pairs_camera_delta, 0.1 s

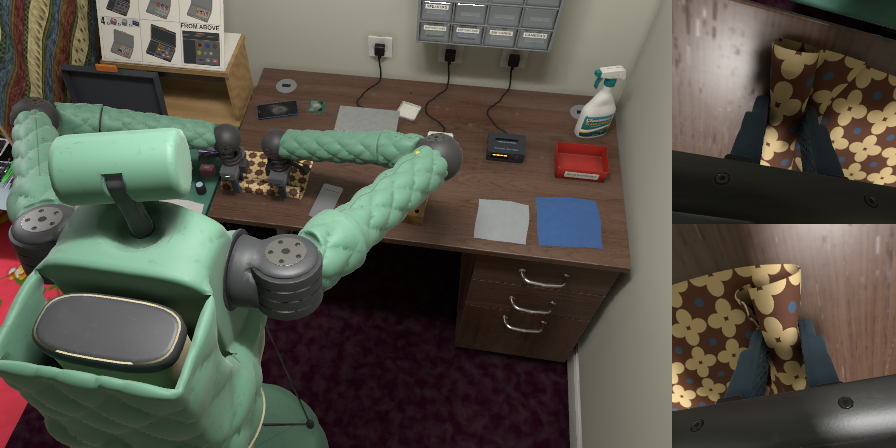R -160 -105 1932, 5 59 81, -18 80 -57, 27. L -308 -124 1955, 5 59 81, 18 -80 57, 27. Base. Camera 1673, -5 -59 -81

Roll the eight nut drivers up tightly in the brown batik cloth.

R: position x=+1 y=+1 z=+0 rotation rx=+0.3 ry=-0.2 rz=+0.1 grip=-4 | L: position x=+0 y=+1 z=+0 rotation rx=-0.1 ry=+0.0 rz=+0.0 grip=-4 | base forward=+0 left=+0 turn_left=+0.0
